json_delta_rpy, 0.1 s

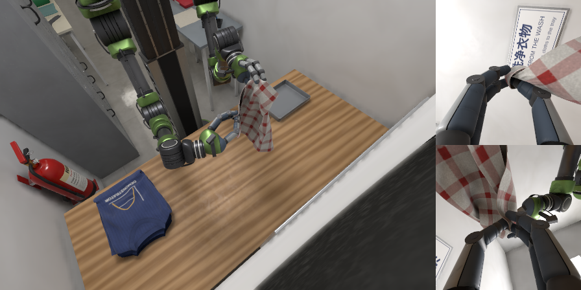R 672 -70 526, -21 97 15, -95 -24 21, 0, tips 0 -5 146, 12 3 147, -12 2 147. L 679 18 630, 94 -20 29, 28 -9 -96, 0, tips 0 4 145, 12 -5 147, -12 -2 146. Base. Camera 1013 -329 1049, -46 25 -85, 58 81 -8

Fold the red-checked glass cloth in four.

{"right": {"position": {"x": 0.7, "y": -0.5, "z": 2.1}, "rotation": {"roll": 0.4, "pitch": 2.3, "yaw": -0.8}}, "left": {"position": {"x": 0.1, "y": 0.3, "z": -2.9}, "rotation": {"roll": 0.1, "pitch": 0.6, "yaw": -0.2}}}
